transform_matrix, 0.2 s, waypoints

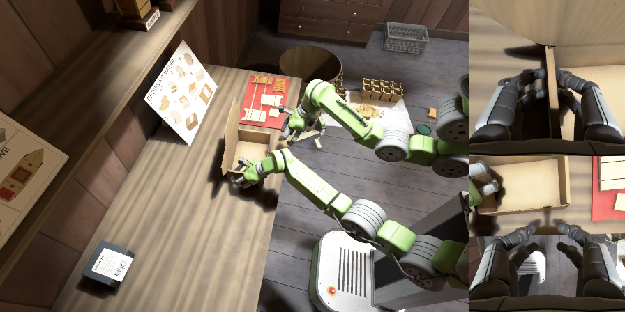R 540 -253 150, 31 0 -95, 0 -100 0, 32, tips 18 -24 146, 18 24 147, -18 24 146, -18 -24 147. L 701 -73 38, 64 -1 -76, -1 -100 0, 5, tips 19 14 146, 18 -7 143, -18 -5 143, -18 17 144. Base. Camera 539 446 996, 17 -54 -83, -96 -26 -3
right matrix: 0.952 0.000 0.307 0.540 0.000 -1.000 0.002 -0.253 0.307 -0.002 -0.952 0.150; gripper: 0.032; thumb: 0.018 -0.024 0.146; index: 0.018 0.024 0.147; middle: -0.018 0.024 0.146; ring: -0.018 -0.024 0.147
left matrix: 0.765 -0.013 0.644 0.701 -0.012 -1.000 -0.006 -0.073 0.644 -0.003 -0.765 0.038; gripper: 0.005; thumb: 0.019 0.014 0.146; index: 0.018 -0.007 0.143; middle: -0.018 -0.005 0.143; ring: -0.018 0.017 0.144
base: 0.000 0.000 0.000

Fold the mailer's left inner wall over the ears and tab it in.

right matrix: 0.952 0.000 0.307 0.540 0.000 -1.000 0.002 -0.254 0.307 -0.002 -0.952 0.149; ring: -0.018 -0.024 0.146
left matrix: 0.765 -0.013 0.644 0.701 -0.012 -1.000 -0.006 -0.070 0.644 -0.003 -0.765 0.037; gripper: 0.000; thumb: 0.019 0.005 0.142; index: 0.018 0.002 0.139; middle: -0.018 0.001 0.140; ring: -0.018 0.011 0.143
